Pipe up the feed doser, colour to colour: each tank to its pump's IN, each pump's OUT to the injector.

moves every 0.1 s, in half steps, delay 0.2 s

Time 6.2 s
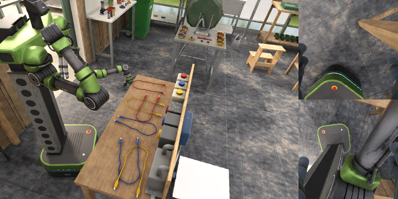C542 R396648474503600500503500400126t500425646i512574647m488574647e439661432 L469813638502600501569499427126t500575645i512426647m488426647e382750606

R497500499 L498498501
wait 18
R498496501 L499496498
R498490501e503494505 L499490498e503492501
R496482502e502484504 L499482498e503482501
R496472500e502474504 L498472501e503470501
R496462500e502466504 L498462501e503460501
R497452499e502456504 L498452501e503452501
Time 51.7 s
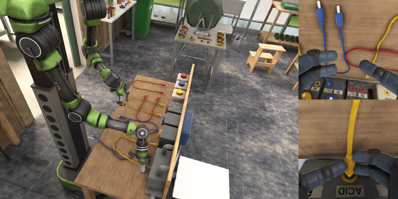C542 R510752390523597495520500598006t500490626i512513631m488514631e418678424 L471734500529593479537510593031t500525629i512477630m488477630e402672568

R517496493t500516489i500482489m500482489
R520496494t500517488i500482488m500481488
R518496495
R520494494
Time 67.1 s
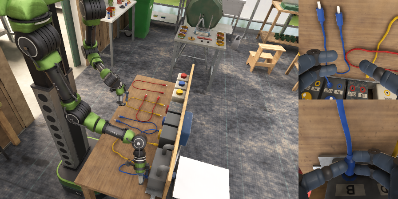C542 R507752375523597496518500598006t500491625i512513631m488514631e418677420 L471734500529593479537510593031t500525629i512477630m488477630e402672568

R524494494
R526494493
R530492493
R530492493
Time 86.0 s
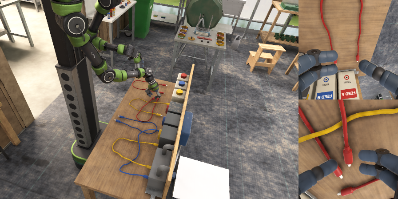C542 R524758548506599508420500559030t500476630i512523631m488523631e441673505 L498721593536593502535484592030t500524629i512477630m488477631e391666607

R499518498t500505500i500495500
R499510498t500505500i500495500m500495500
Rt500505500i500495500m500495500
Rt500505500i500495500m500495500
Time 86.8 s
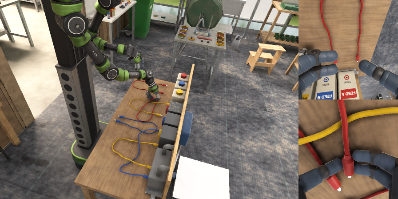C542 R524763548506600508420500559012t500485630i512514631m488514631e444671507 L498721593536593502535484592030t500524629i512477630m488477631e391666607

Rt500517487i500487492m500487492
Rt500522482i500483489m500482488
Rt500519486i500484490m500484490
R497500499t500513492i500486492m500485492
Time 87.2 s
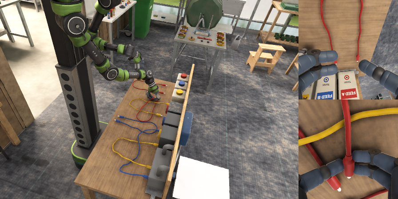C542 R524763548506600508420500559008t500489626i512513630m488513630e443671507 L498721593536593502535484592030t500524629i512477630m488477631e391666607

Ri500487494m500487493
hold
R499500498t500512493i500487493
hold
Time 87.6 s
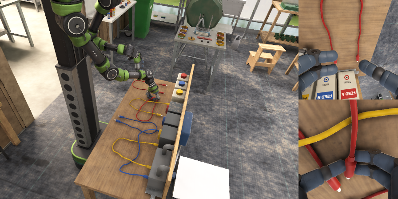C542 R524763548506600508420500559007t500489626i512513631m488514631e444671507 L498721593537593502535484592030t500524629i512477630m488477631e391666607

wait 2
R494474494
R488446486500502500500
R477418465503506496500
R464408440502512492500
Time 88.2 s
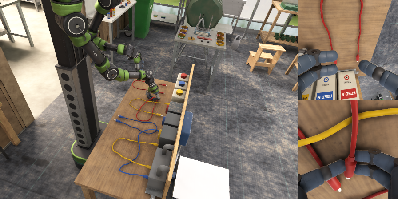C542 R524761547506600508420500559008t500489626i512513631m488514631e441672506 L498721593536593502535484592030t500524629i512477630m488477631e391666607

R452416410504516486500t500514491i500486491m500485491
R448430390504518482500t500516489i500484490m500483490
R448450373505520479500t500518487i500482489m500482489
R452464367506522477500
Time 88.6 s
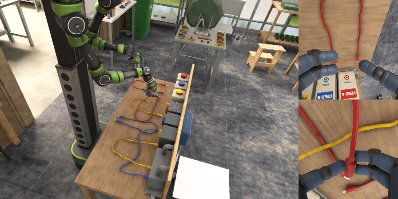C542 R518747537511599509424503565007t500489626i512513630m488514631e426679493 L498721593536593502535485592030t500524629i512477630m488477631e391666607

R453472364506526477500t500517488
R454474363503526476500
R453476364500528479500
R453476364499528480500
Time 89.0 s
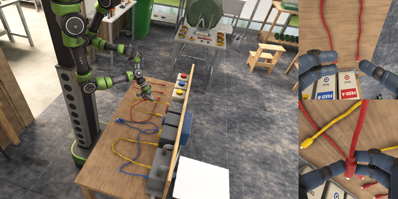C542 R510740512527596510435510576007t500490625i512513630m488514631e407681481 L498721593537593502535484592030t500524629i512477630m488477631e391666607

R454480366497528486500
R455482365495528491500
R458488366495530496500
R457492364493532499500
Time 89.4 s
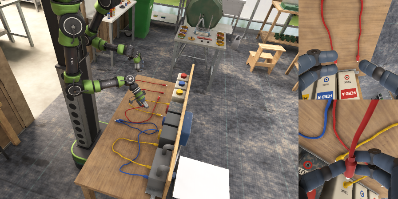C542 R503737492536593505448516584007t500490625i512513630m488514631e392679476 L498721593537593502535484592030t500524629i512477630m488477631e391666607

R458498366493532499500
R456502367491530500500
R456504367494530501500
R455506365495530503500
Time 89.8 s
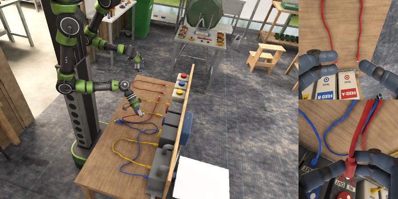C542 R497736469537593496464519591007t500490625i512513630m488514631e384677480 L498721593537593502535484592030t500524629i512477630m488477631e391666607

R457506364496530505500
R459506363499530507500
R462504364503528510500
R461504362507526510500
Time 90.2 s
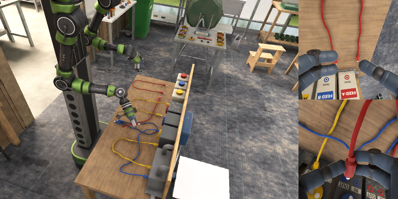C542 R489737446534593488479520596007t500490625i512513630m488514631e384677488 L497720593537593502535484592030t500524629i512477630m488477631e391666607

R459506363511524508500
R458506362514524506500
R458506362516522505500
R458504362517520502500
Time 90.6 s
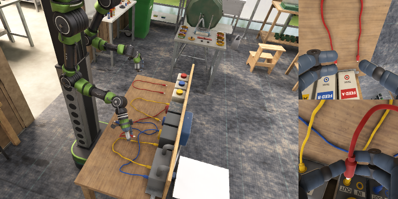C542 R482738423528595488493514599007t500490625i512513630m488514631e394679492 L498721593537593502535484592030t500524629i512477630m488477631e391666607

R458504362516518500500
R463504368515516499500
R492506396511512499500
R527508436506510499500
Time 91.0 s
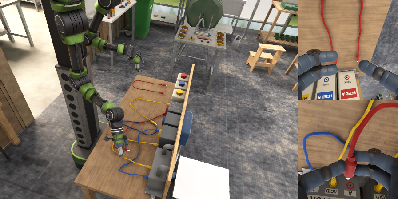C542 R475739400526597495505504600007t500490625i512513630m488514631e407681484 L498721593537593502535484592030t500524629i512477630m488477631e391666607

R563510496
R587512549t500514491i500485491m500484491
R600518578t500511494i500487493m500487493
R603526583
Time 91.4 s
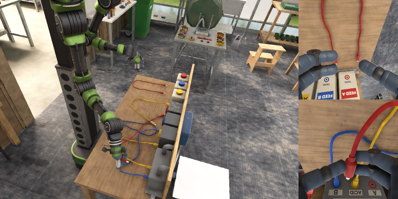C542 R480741391526596498510499599007t500490625i512513630m488514631e414681477 L498720592537593502535484592030t500524629i512477630m488477631e391666607

R603540565
R598552543
R586556520
R572550507t500514491i500486492m500485491
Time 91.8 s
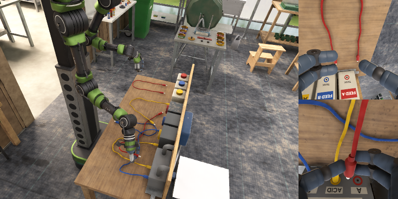C542 R498746403526597497510500599007t500489626i512513631m488514631e419680474 L498721593537593502535484592030t500524629i512477630m488477631e391666607

R547532500t500516489i500484490m500483490
Rt500518487i500482489m500482488
Rt500516488i500483490m500483489
Rt500513492i500486492m500485491
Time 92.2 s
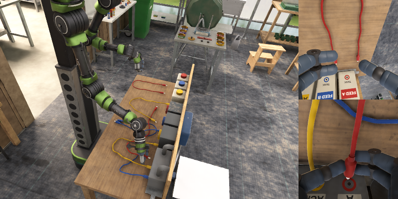C542 R509754404526597498510500599007t500489626i512513631m488514631e427679470 L498721592536593502535484592030t500524629i512477630m488477631e391666607

Rt500511494i500487493m500486493
R498498501
Rt500512493
hold
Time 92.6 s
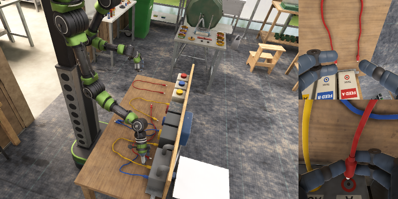C542 R510754405526596498510500599007t500489626i512513631m488514631e427679470 L498720593537593502535484592030t500524629i512477630m488477631e391666607

R499498503
hold
hold
hold
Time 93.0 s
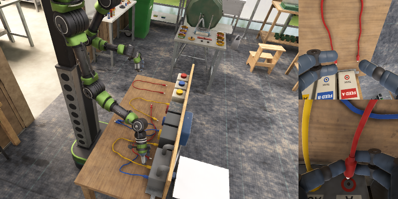C542 R510754405526596498510500599007t500489626i512513631m488514631e427679470 L498721592537593502535484592030t500524629i512477630m488477631e391666607

hold
R503498501
R507496501497498499500
R509496500
R511496499499498498500
R511496499499498498500
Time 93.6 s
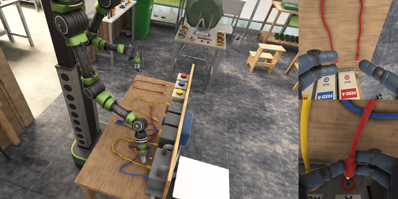C542 R511754405526596497509500600007t500489626i512513631m488514631e428678470 L498721592537593502535484592030t500524629i512477630m488477631e391666607

R511496499
R511498499
R510498497
R510498497
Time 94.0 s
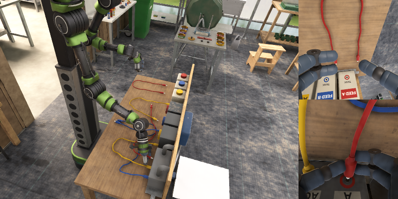C542 R513753404527596497509501600007t500489626i512513631m488514631e429678469 L498721592537593502535484592030t500524629i512477630m488477631e391666607

R510498497
R510498497
R511498499
R511496499
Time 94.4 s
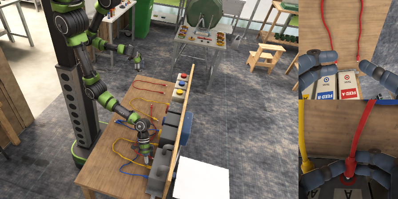C542 R515754404527596497509501600007t500489626i512513631m488514631e431678468 L498721592537593502535484592030t500524629i512477630m488477631e391666607

R512496498t500514491i500485492m500484491
R516496496t500516489i500484490m500483489
R518494495t500517487i500482489m500481488
R520494494
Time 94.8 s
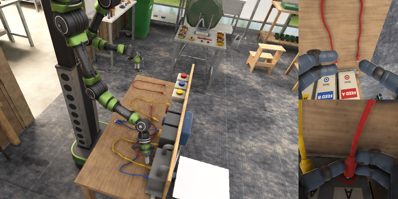C542 R515754404527596497509501600007t500490625i512514631m488514631e432677467 L497720592537593502535484592030t500524629i512477630m488477631e391666607

R520494494t500517488
R521492493t500516489
R524490494
R528490492
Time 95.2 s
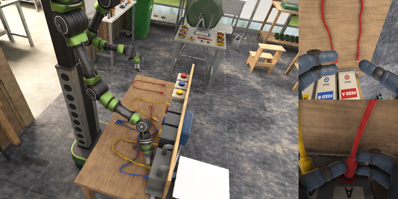C542 R516754403526596497509500600006t500490624i512514631m488514631e433677467 L497720593537593502535484592030t500524629i512477630m488477631e391666607

R529490491
R529490491
hold
hold
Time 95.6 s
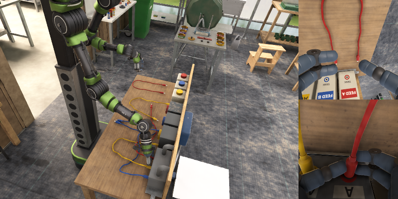C542 R517754403526596497509500600007t500491624i512514631m488514631e434676466 L497720593537593502535484592030t500524629i512477630m488477631e391666607

hold
hold
R508492498
R496496502t500512493i500486492m500485492
